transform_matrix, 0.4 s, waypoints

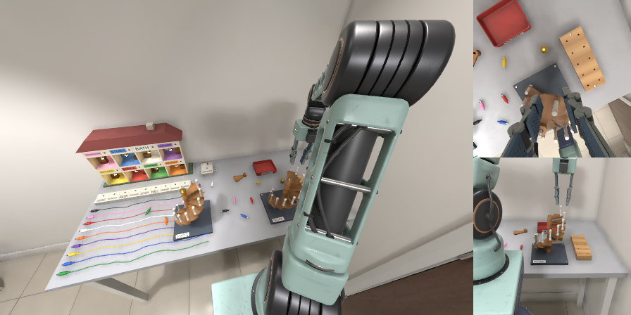R 449 -253 258, 0 0 -100, -22 -98 0, 34. Base. Camera 2 118 729, 73 -15 -67, -21 -98 0
matrix: 0.975 -0.221 0.004 0.449 -0.221 -0.975 -0.001 -0.253 0.004 0.000 -1.000 0.258; gripper: 0.034
base: 0.000 0.000 0.000

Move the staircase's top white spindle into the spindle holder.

matrix: 0.896 -0.443 -0.001 0.419 -0.443 -0.896 -0.001 -0.249 0.000 0.001 -1.000 0.273
